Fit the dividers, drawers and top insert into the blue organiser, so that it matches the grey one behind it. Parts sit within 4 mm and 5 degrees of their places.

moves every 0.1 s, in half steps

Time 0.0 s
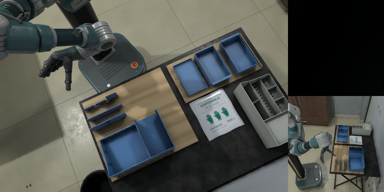C572 R406682325458538418413509549096t515488623i521606624m504606625r487607622l472604602e398611327

R501500503
hold
Ri501500500r500489501l500498501
Ri502500500m501500500r500458494l502476507
Ri502500500m502500500r502437467l506446496
Rm502500500r503449447l507439468
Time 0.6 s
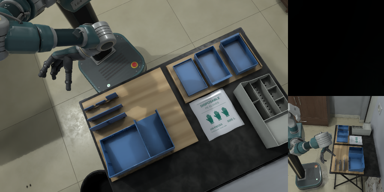C572 R406682325458538418413509549096t515488623i523605624m505606625r488563614l474577609e398611327

Rr502477457l505461455
Rl501489465
Rr500500496l500501484
Ri501498501r500501495
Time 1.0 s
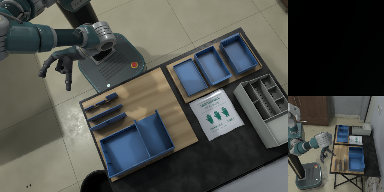C572 R406682325458538418413509549096t515488623i523606624m506606625r490540571l478539563e398611327

R501496503t500506501i500491501m500494500l501500497
Rt500511501i500486501m500488500e500494504
R500496504t500511501i500488500m500488500r500500499
Rt500512500i500490500m500488500
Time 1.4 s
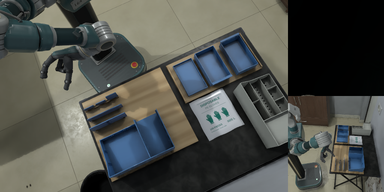C572 R406682325458538418413509549081t515498624i523592626m506596625r490540566l479539560e398610328

Rt500513500i500489500m500488500
Rt500512500i500489500m500488500
Rt500513500i500489500m500488500
Rt500511500i500488500m500488500
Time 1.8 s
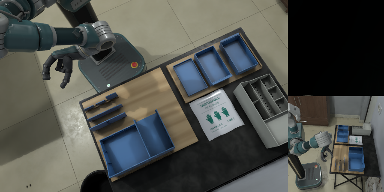C572 R406682325458538418413509549053t515512624i523579626m506581625r490540566l479539560e398610328

Rt500510500i500488500m500488500
R500498504t500509500i500492500m500488500
Rt500509500i500494500m500495500
Rt500503500m500495500
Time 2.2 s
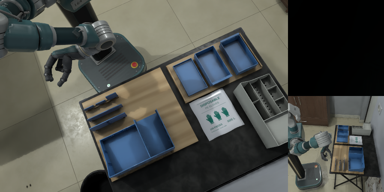C572 R406682325458538418413509549030t515523624i523568626m506568626r490540566l479539560e398610328

Rt500504500
Rt500502499i500497499m500498499
R501498503t500502500i500499500m500499500
R501492503t500502500e502492501
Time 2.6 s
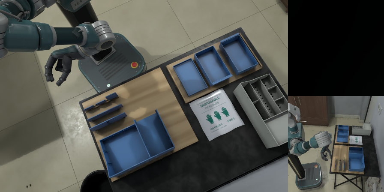C572 R406682325458538418413509549022t515528624i523564625m506565625r490540566l479539560e398610328

R501482503i500501500e502482501
R500472504t500501500e500474500
R500462504e498466499
R501452503e496458500
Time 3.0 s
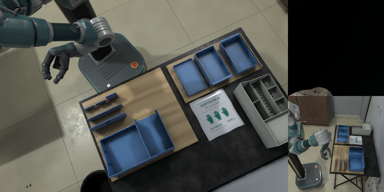C572 R406676326458538418413509549021t515529624i523564625m506565626r490540566l479539560e398604328

R501446503e492452502
R501452503e495456502
R500458504e498460499
R501458503e499462497
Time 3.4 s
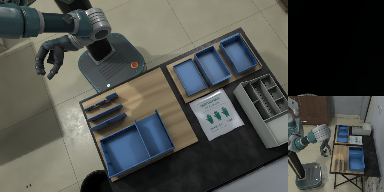C572 R406665326458538418413509549021t515529624i523565625m506565626r490540566l479539560e397594329

R501458503e499460497
R501460503e501460498
R500460504e501460498
R500458504e498460499
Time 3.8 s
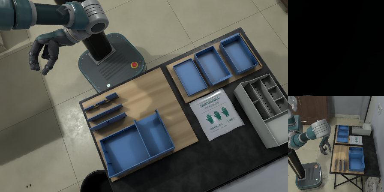C572 R406656326458538418413509549021t515529624i523565625m506565626r490540566l479539560e397585329

R501458503e498462499
R501458503e498462499
R501458503e498462499
R500462504e501462498
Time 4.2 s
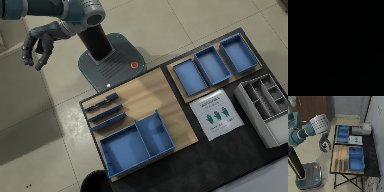C572 R406647325458538418413509549021t515529624i523565625m506565626r490540566l479539560e397577329

R500462504e501462498
R501460503e499462497
R501458503e498460499
R501460503e499462497
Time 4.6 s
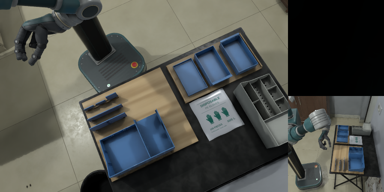C572 R406639325458538418413509549021t515529624i523565625m506565626r490540566l479539560e397568329

R500462504e501462498
R500468504e505466496
R500476504e506474494
R501488503e502488496
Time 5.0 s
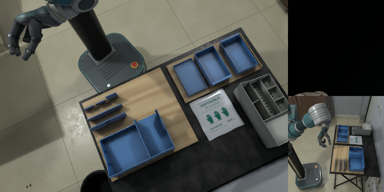C572 R406632326458538418413509549021t515529624i523565625m506565626r490540566l479539560e398561328

hold
hold
hold
hold
hold
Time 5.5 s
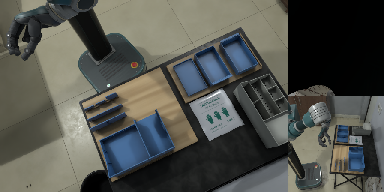C572 R406632325458538418413509549021t515529624i523565625m506565626r490540566l479539560e398560328

B502506505
B506519517
B511534530
B514544538
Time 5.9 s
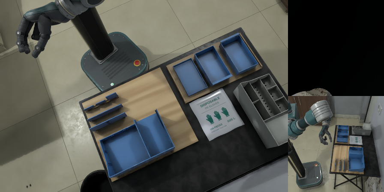C572 R417632328462538416411509545021t515529624i523565625m506565626r490540566l479539560e411560331

B514545539
B512537533
B507522520
hold
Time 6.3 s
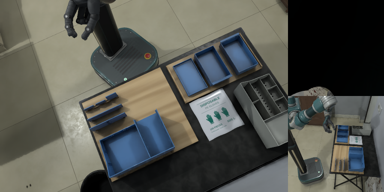C572 R445632337469538413407508536021t515529624i523565625m506565626r490540566l479539560e435560338

hold
hold
hold
hold
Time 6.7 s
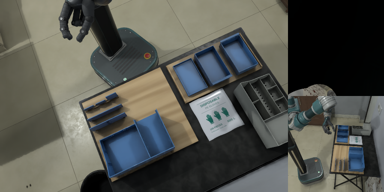C572 R442632335470538413407509536021t515529624i523565625m506565626r490540566l479539560e434560338

hold
hold
hold
hold
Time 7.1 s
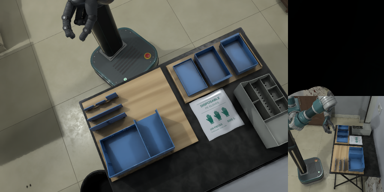C572 R443632336470538413407509536021t515529624i523565625m506565626r490540566l479539560e434560338

hold
hold
R502504505504502500500
R500516509512504499500
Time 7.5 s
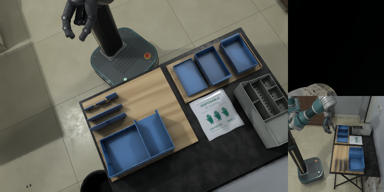C572 R443632336470538413407509536021t515529624i523565625m506565626r490540566l479539560e434560337

R499528511522508498500
R500538516531512494500
R501548523541516492500e479530471
R504558531549518490500e477536467
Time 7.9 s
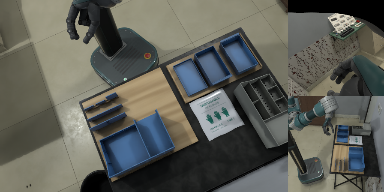C572 R443641340464558427411502546021t515529624i523565625m506565626r490540566l479539560e431566332

R510564537557522487500e471546462
R515566544564524482500e462556457
R524566549568528475500e453564457
R533564552572534468500e449572459
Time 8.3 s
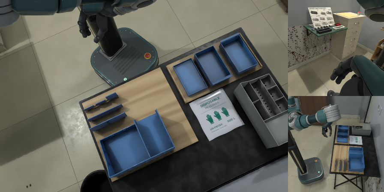C572 R446657350464588469420489559021t515529624i523565625m506565626r490540566l479539560e424577324

R547560552575540463500e439576461
R559552546574544456500e432580466
R571544529570552447500e421584473
R580538504562560440500e412584482
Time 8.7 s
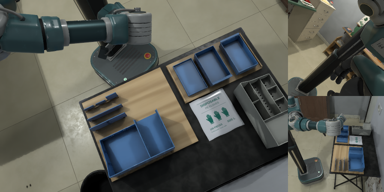C572 R459669361495596528437475573021t515529624i523565625m506565626r490540566l479539560e411594317

R583534472549568438500e402582493
R576536434535578439500e398578504
R559546400518588450500e389572515
R534556391505594473500e397562522
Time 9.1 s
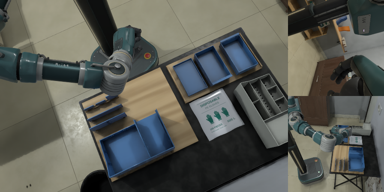C572 R478677348553576538474473592021t515529624i523565625m506565626r490540566l479539560e390610317

R517562409501592498500
R511560438506586514500e438538526
R511554458514582521500e452536522
R507550465520580522500e460528519
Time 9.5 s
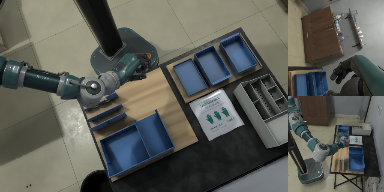C572 R481688332562578506529470591021t515529624i523565625m506565626r490540566l479539560e377619322

R499544468524580520500e465524519
R489542465525580518500e465518519
R479538464525580516500e469516520
R473536462525578513500e469514520
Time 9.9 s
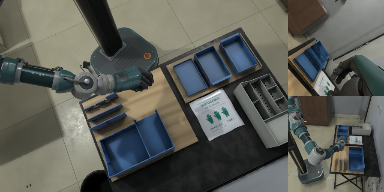C572 R478700321545588487582465545021t515529624i523565625m506565626r490540566l479539560e370623325

R464532462522576510500
R456528460520576509500
R450522462520574506500
R446518466514570503500
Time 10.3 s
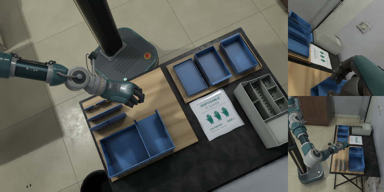C572 R468707312529594481594468488021t515529624i523565625m506565626r490540566l479539560e364624329

R440516468511566501500
R439510470509562500500
R439506474507556499500
R440504477503552499500
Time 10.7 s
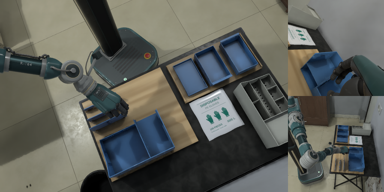C572 R454710304519595477578471445021t515529624i523565625m506565626r490540566l479539560e360622332

R442500480501548498500
R445498484499544497500
R449496489498538499500
R456494490498532499500
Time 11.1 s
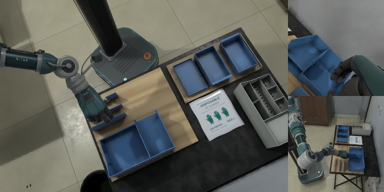C572 R442710300512595472556470422021t515529624i523565625m506565626r490540566l479539560e357621333

R461494493498528499500
R466494495496522498500
R476494498496516498500
R485496499498512499500
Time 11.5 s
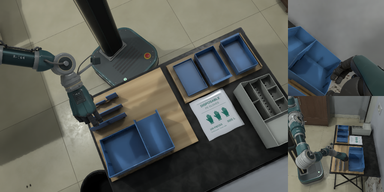C572 R435709298508594468541468415021t515529624i523565625m506565626r490540566l479539560e356619334

R491498500
R496498503499502502500
hold
hold
